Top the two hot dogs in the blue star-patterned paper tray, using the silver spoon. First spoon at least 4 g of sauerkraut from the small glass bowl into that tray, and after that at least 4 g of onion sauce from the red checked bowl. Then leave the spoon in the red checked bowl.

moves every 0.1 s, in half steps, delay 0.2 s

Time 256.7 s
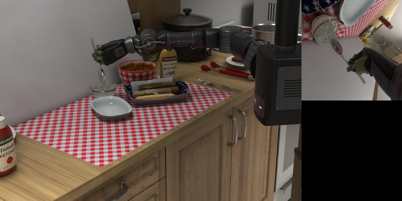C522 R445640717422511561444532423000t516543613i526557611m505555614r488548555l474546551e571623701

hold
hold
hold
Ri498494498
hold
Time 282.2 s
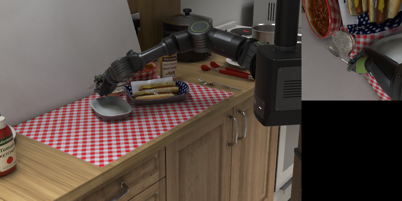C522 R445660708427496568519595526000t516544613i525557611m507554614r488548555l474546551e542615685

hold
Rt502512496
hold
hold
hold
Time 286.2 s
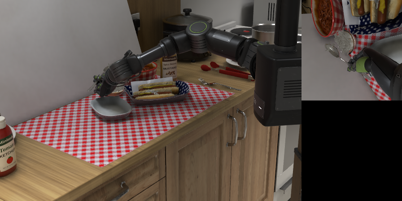C522 R445660707427495568522593530000t516544613i525557611m507554614r488548555l474546551e540615683

hold
hold
hold
hold
hold
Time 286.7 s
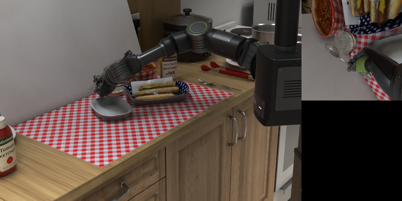C522 R445660707427495568522593530000t516544613i525557611m507554614r488548555l474546551e540615683

hold
hold
hold
hold
hold
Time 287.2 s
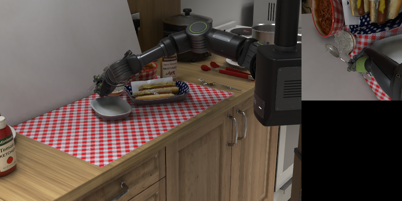C522 R445660707427495568522593530000t516544613i525557611m507554614r488548555l474546551e540615683

hold
hold
hold
hold
R515488481498506497500
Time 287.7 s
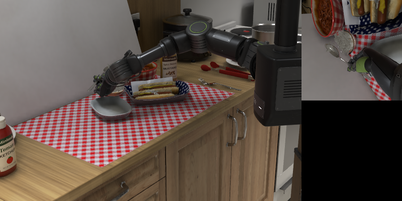C522 R445660707427495568522593530000t516544613i525557611m507554614r488548555l474546551e540615683

R527480464496512495500
R537476453492512496500
R543480457490512497500
R552484462490508500500
R560488469490504500500
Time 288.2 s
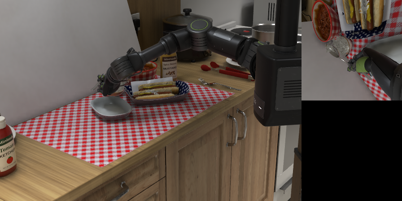C522 R450657701431500572526593525000t516544613i525557611m507554614r488548555l474546551e541613683

R566492474488502504500
R571496478486500505500
R572498479486500508500
R571500483485500509500
R566500487480500510500
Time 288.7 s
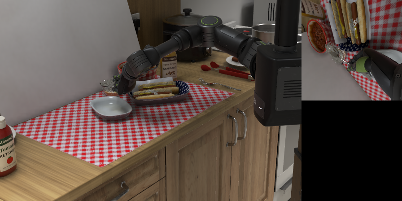C522 R466656694432507573525596514000t516544613i525557611m507554614r488548555l474546551e550612691

R559496492474500512500
R544488499469502516500
R526480505468504520500
R516476511468506520500
R513476513466506521500
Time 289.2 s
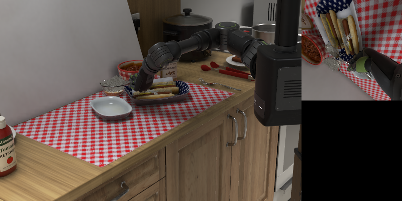C522 R480655692431514571513599493000t516544613i525557611m507554614r488548555l474546551e567619700

R512476516466506521500
R512476519468504520500
R513474520468504520500
R512476521468504520500e544530499
R513476523468506520500
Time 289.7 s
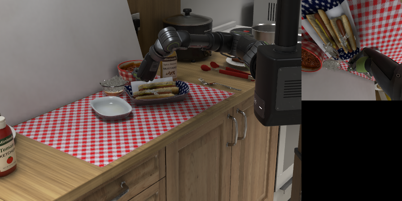C522 R483649696431523569494593463000t515544613i525557611m507554614r488548555l474546551e580628703

R512478526468506520500
R512480526466506521500
R512482526465506520500
R514484527468506520500
R515486529468506520500
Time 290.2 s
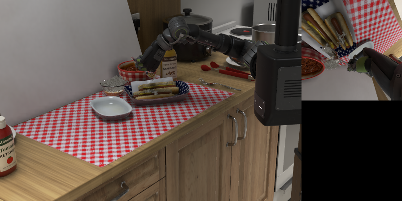C522 R486644703430531564476575438000t515545613i525557611m507554614r488548555l474546551e590637701

R516488531468506520500
R517488532468506520500
R517492532468506520500t501511496i499493498
R517494532466506521500
R519498531466506521500
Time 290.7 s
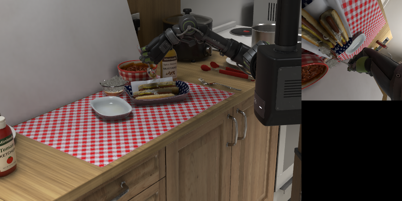C522 R490641711427536558462548421000t515545613i525556611m507554614r488548555l474546551e597646698

R519500531468506520500
R520502532468506520500
R518502529469506519500
R511502517480504510500
R504500505492502503500
